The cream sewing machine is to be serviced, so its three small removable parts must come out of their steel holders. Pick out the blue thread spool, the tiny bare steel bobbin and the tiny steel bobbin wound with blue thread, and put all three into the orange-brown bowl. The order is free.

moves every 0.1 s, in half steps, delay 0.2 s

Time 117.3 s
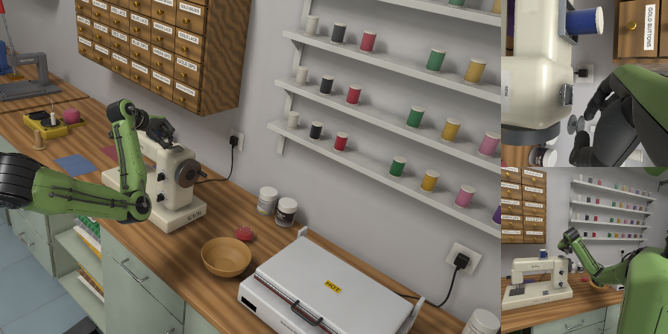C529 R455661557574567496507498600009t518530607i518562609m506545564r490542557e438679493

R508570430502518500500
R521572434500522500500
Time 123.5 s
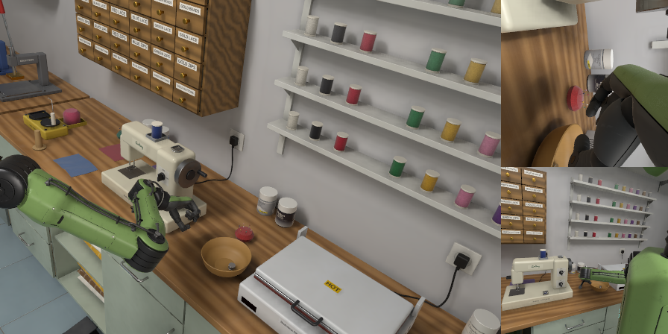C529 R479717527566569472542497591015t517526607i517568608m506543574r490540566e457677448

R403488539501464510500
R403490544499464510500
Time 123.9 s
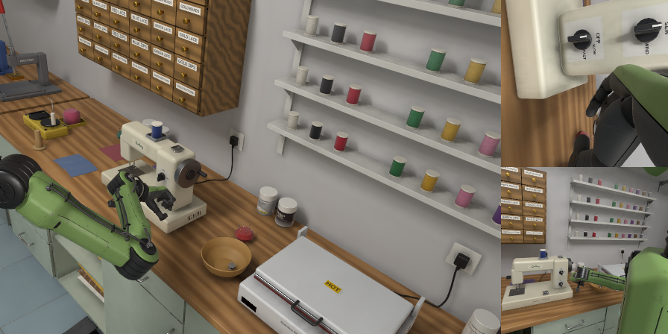C529 R457714536567574490515499599015t517526607i517568608m506543574r490540566e451686449

R416496563501466506500
R424500574503466504500
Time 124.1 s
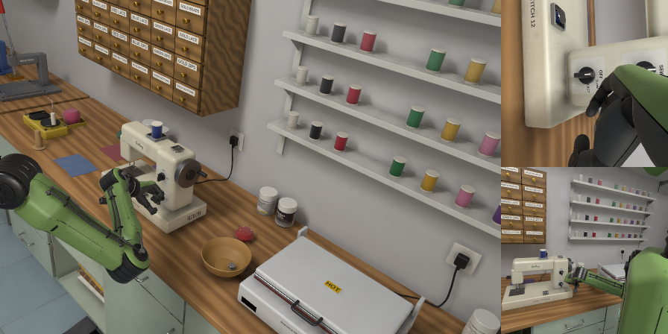C529 R447713542565576499502499600015t517526607i517568608m506543574r490540566e445693452

R429506581502468502500
R436508584502470500500
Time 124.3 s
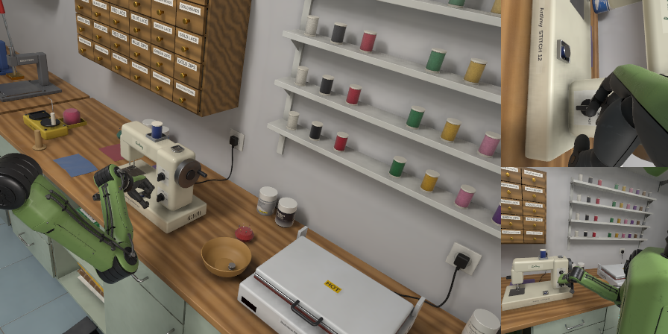C529 R438712550564577508489499599015t517526607i517568608m506543574r490540566e436700457

R442512585504470497500
R453518582503472493500
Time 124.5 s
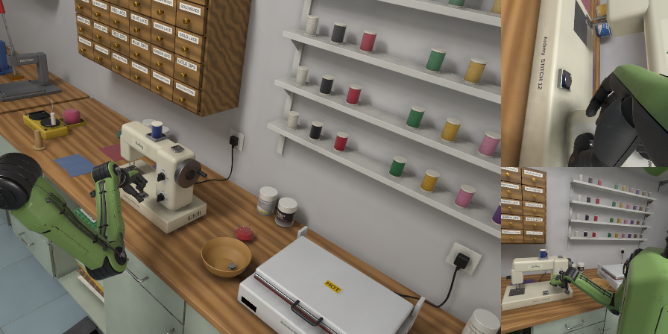C529 R431713559562577516478498597015t517526607i517568608m506543574r490540566e427705464

R466522574503476492500
R485522553501482490500
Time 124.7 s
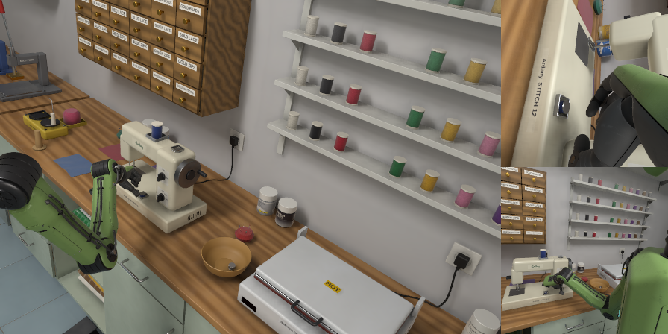C529 R425715569561576523467497594015t517526607i517568608m506543574r490540566e419707470

R500520530499488490500
R504512514
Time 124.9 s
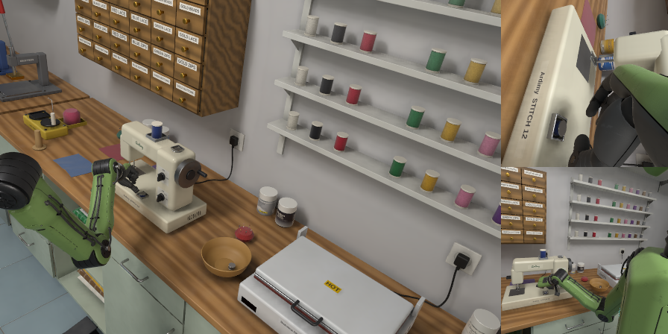C529 R422717577561574529459498591015t517526607i517568608m506543574r490540566e413708475

hold
hold
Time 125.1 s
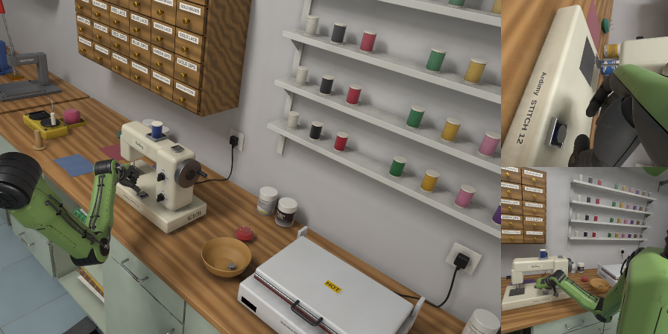C529 R423719580563572530456501590015t517526607i517568608m506543574r490540566e411708477

hold
hold
R509510505
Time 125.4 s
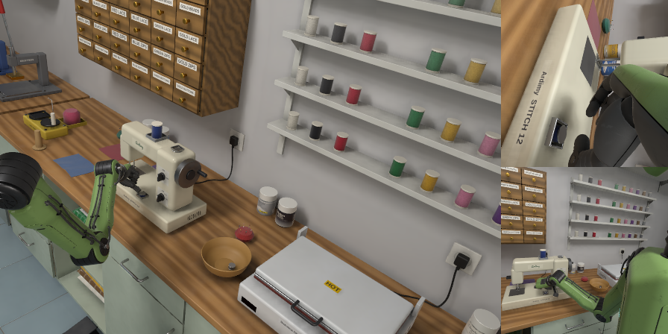C529 R423719580563571530456500590015t517526607i517568608m506543574r490540566e411708477

R517522508500502500500
R522526509
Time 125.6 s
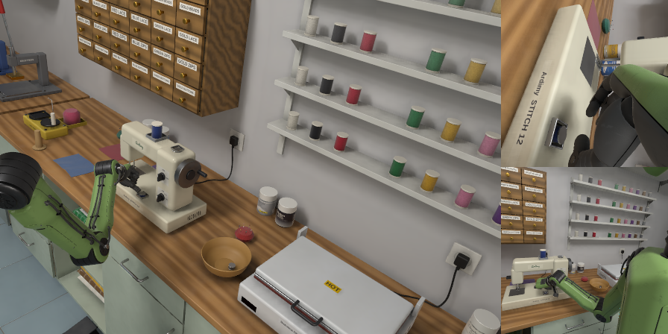C529 R423719580563571531456500590015t517526607i517568608m506543574r490540566e411708477

R519526507500502500500
R513520506
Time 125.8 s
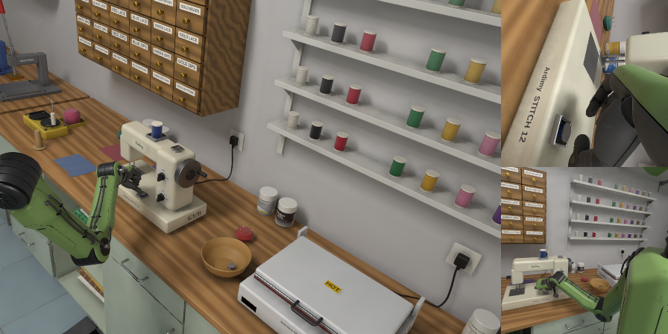C529 R425722581563571530457500590015t517526607i517568608m506543574r490540566e412708477

R508516503
R504512501
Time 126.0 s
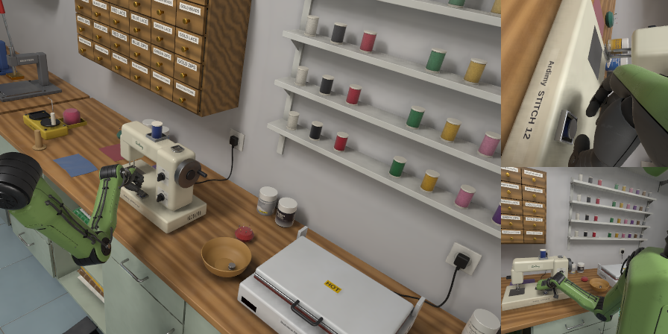C529 R427725582564571529458500591015t517526607i517568608m506543574r490540566e412708477

R502510500
R500506500
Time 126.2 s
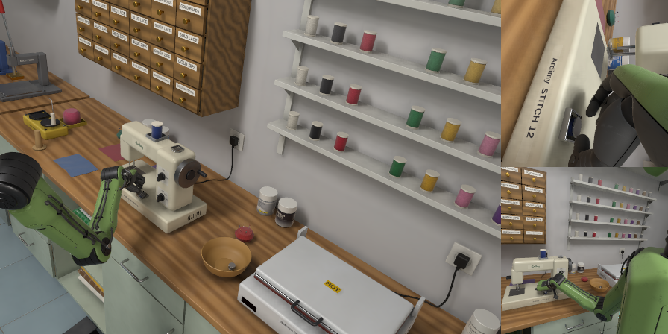C529 R428726582564571529458500591015t517526607i517568608m506543574r490540566e413707477

hold
hold
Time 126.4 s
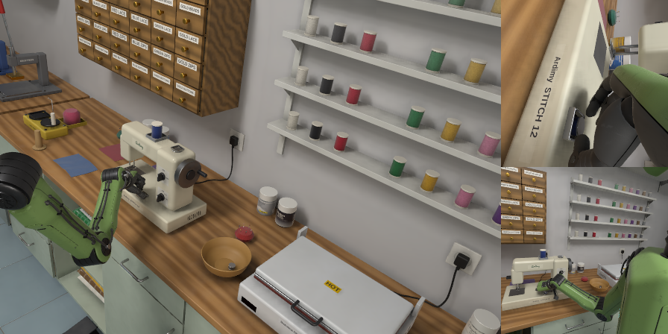C529 R428727582564571529458500591015t517526607i517568608m506543574r490540566e413708476

Rt501504500i501496500
Rt501505500i501495500
hold
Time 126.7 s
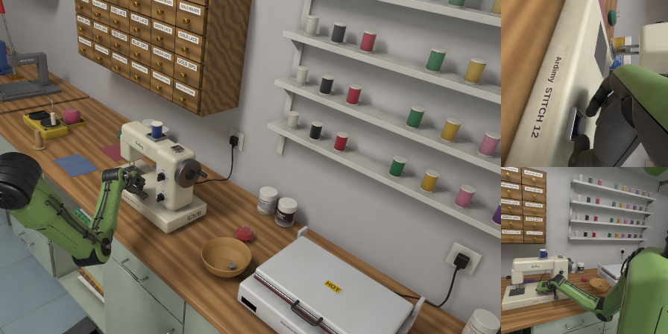C529 R428727582564571529458500591015t517526607i517568608m506543574r490540566e413708476

Ri500495500
Rt500499500i500495500
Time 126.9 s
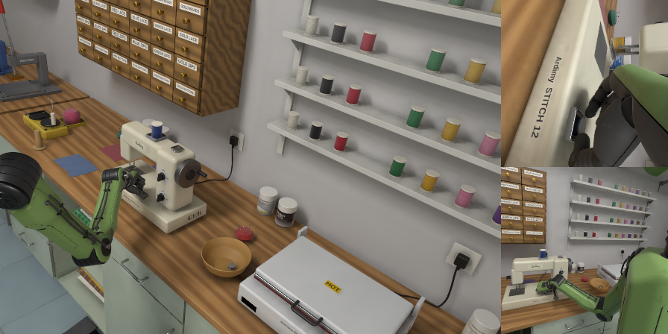C529 R428727582564571529458500591011t517529607i518565608m506543574r490540566e413708476

Rt500499499i500498499
Rm500500497r500501498
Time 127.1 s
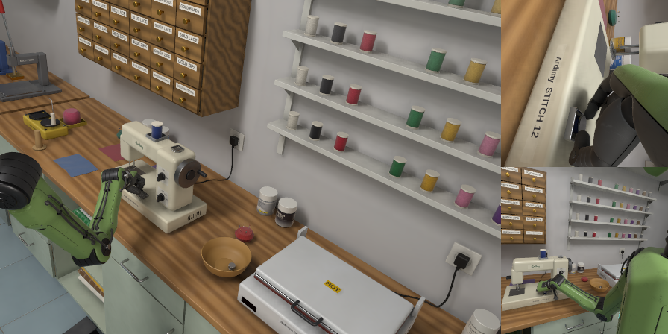C529 R428727582564571529458500591009t518530607i518564608m506543574r490540566e413708476

R500496500t500504499i500498499r500500497
R500490500m500500497
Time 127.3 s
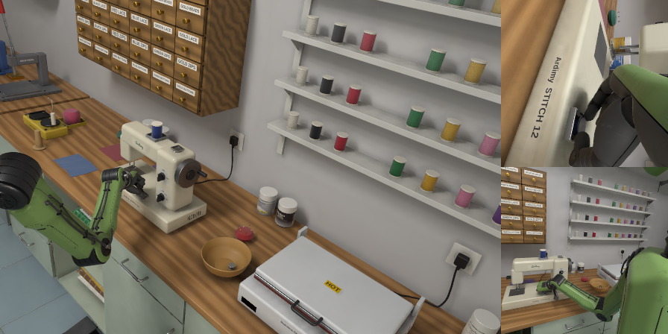C529 R428727582564571529458500591009t517529607i518562608m506543574r490540566e413708476

R500486502t500503499m500500497r500500497
R500486502
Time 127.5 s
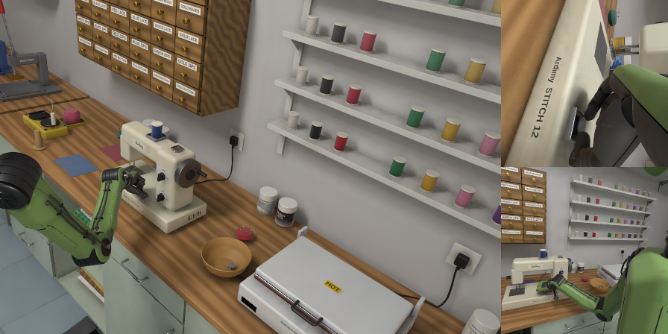C529 R428727582564571529458500591009t517529606i518562608m506544572r490540564e413708476

R500490500500500500500m500500498r500501498
Ri501496498
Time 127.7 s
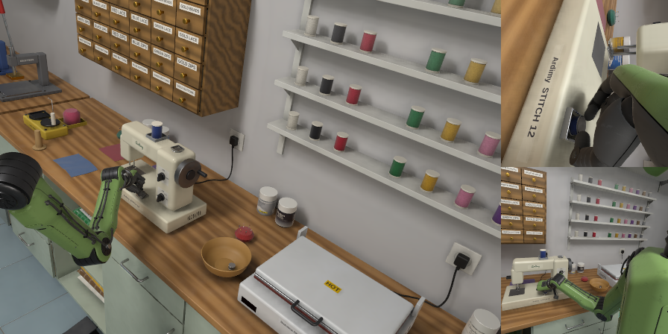C529 R428726582564571529458500591009t517530607i518562608m506544571r490540563e413707477

hold
hold
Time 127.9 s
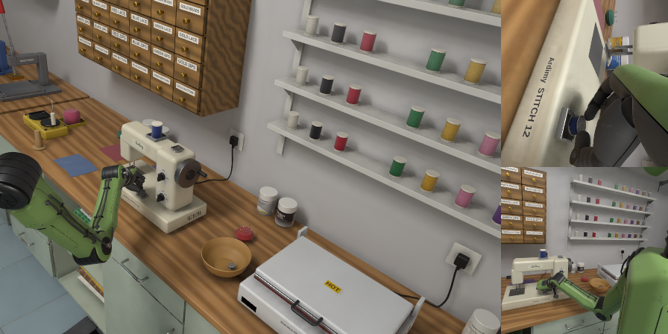C529 R428724582564571529458500591008t517530607i518563609m506544569r490541561e413707477

R501488496500502502500
R503476492500504502500
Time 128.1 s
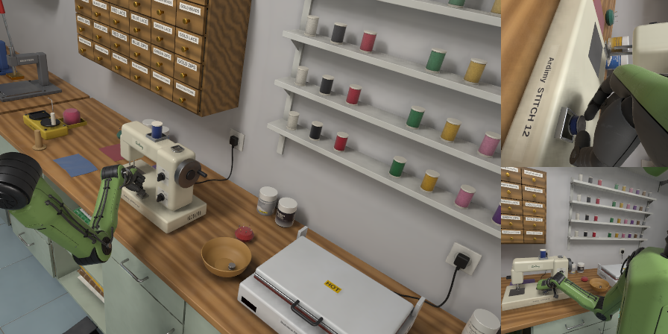C529 R428724582564571529458500591008t517530607i518563608m506544569r490541561e413707477

R503468477500506502500
R506468461501510504500
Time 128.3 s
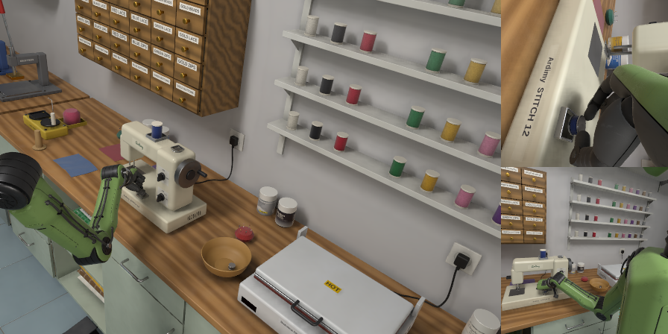C529 R428723582564571529459500591008t518530607i518563608m506544569r490541561e413707477

R515472437499514504500
R523478420497518505500
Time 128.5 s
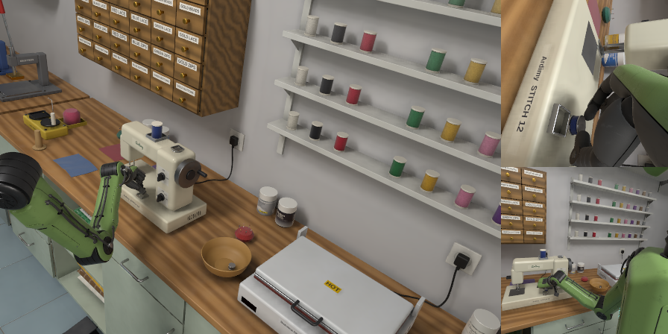C529 R428720580564572528461500592008t518530607i518563608m506544569r490541561e415707476

R530486413497520505500
R536492412496522503500
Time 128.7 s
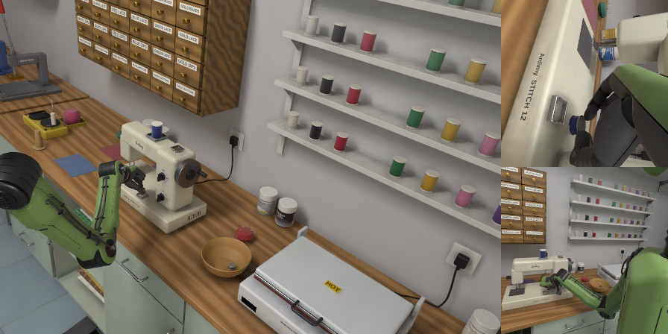C529 R430717573564573524465499594008t518530607i518563608m506544569r490541561e418707473

R546494414494526501500m500500499
R553496419494530501500t500503499i501495498r500501499
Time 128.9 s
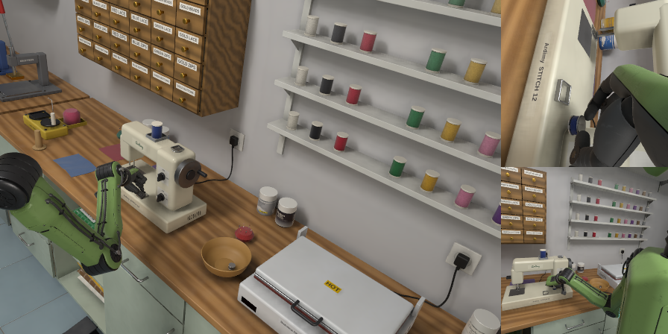C529 R432715563564574519473499596008t518530607i518563608m506544569r490541561e424706466

R562498428496534501500i501495497m500501498r500501498
R570498439496536499500m500501498
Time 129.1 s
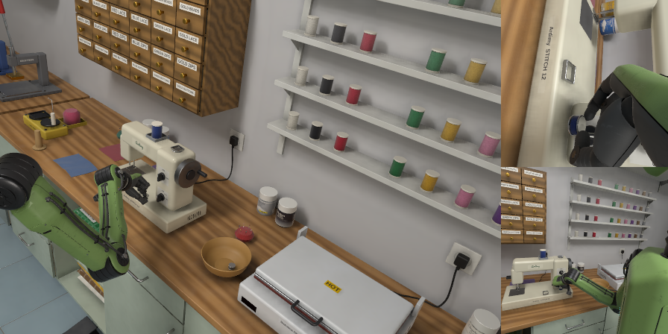C529 R437715554565575512482501598008t518530607i518563608m506544568r490541561e431703460

R574498451495536497500r500500498
R577498458497536494500t500503498i500496498
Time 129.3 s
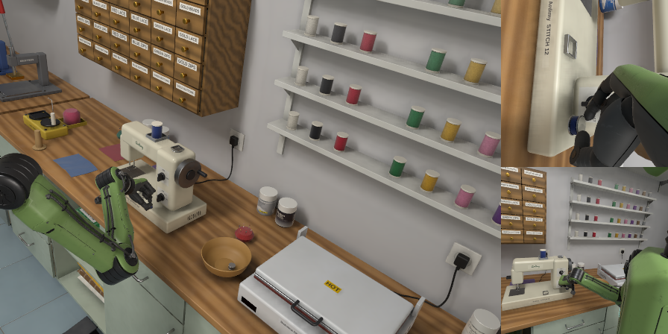C529 R444715545566575502494502600008t517530607i518562608m506544567r490542560e439698455

R576500465497536494500t500502499i500497499r500500501
R576502469495536495500m500499501
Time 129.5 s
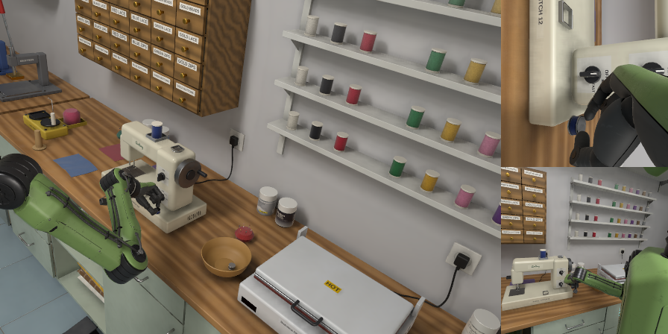C529 R452715539567574492508504600009t517530607i518562608m506545566r490542559e444693453

R576504469495536493500t500502498
R576506469497534492500
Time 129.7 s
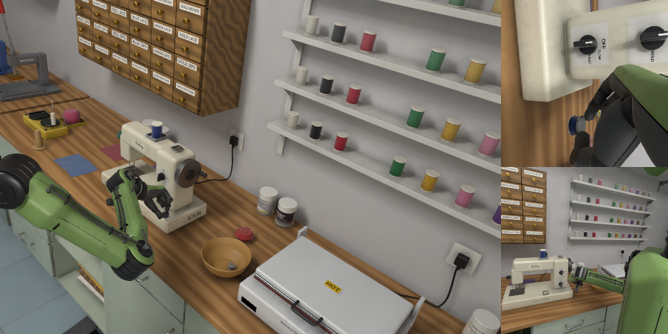C529 R460715535566573483521504598009t517530607i518562608m506545566r490542558e449689452

R576508469497534492500
R576506467495536495500
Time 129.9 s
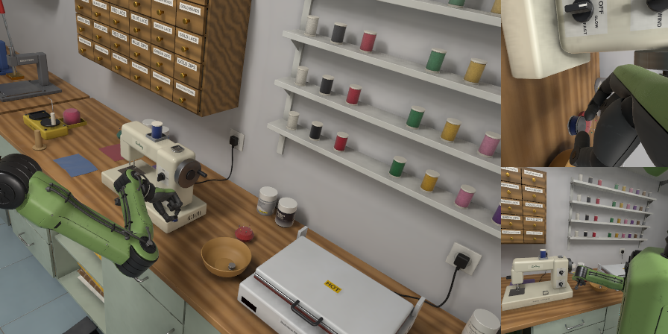C529 R468715531565571472535505594009t517530607i518562608m506544567r490542560e451686452

R574506467495536495500
R574508467495534495500
